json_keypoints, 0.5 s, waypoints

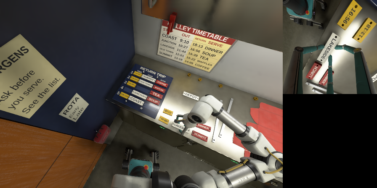R 402 -252 14, 0 0 -100, 95 -31 0, 39, tips 0 -29 199, 20 14 199, -21 14 198. Base. Camera 214 -2 819, 45 5 -89, 10 -99 -1
{"arm": {"points": [402.1, -252.1, 134.0, 373.5, -243.2, 14.1, 430.0, -261.7, 14.0], "thumb": [0.0, -29.0, 199.0], "index": [20.3, 14.0, 198.5], "middle": [-20.7, 13.6, 198.1]}, "base": [0.0, 0.0, 0.000]}

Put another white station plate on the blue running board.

{"arm": {"points": [453.6, -196.6, 192.1, 432.2, -189.9, 72.2, 474.5, -203.7, 72.1], "thumb": [0.0, -19.7, 197.2], "index": [17.3, 5.9, 196.8], "middle": [-17.4, 8.6, 197.3]}, "base": [0.0, -0.5, 0.000]}
